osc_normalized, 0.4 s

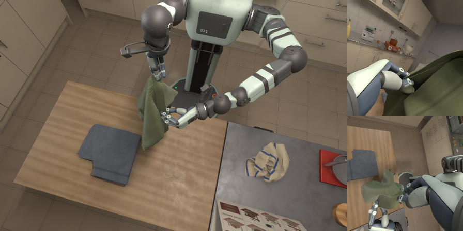R 553 -141 592, 45 26 -85, -74 -42 -52, 0, tips 13 32 104, 18 42 105, 3 38 105, -10 38 102. L 617 -103 471, -14 -97 -20, -99 14 0, 0, tips 14 -33 105, 19 -43 106, 3 -40 106, -10 -38 102. Base. Camera 889 -22 1142, -37 -6 -93, -24 97 3

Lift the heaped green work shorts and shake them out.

[0.000, 0.013, -0.006, 0.011, -0.006, 0.084, 1.00, 0.000, 0.000, 0.000, 0.000, 0.000, 0.000, 0.000, 0.000, 0.000, 0.000, 0.000, 0.000, -0.001, 0.041, 0.010, 0.049, -0.008, 0.000, 1.00, 0.000, 0.000, 0.000, 0.000, 0.000, 0.000, 0.000, 0.000, 0.000, 0.000, 0.000, 0.000, 0.000, 0.000, 0.000]
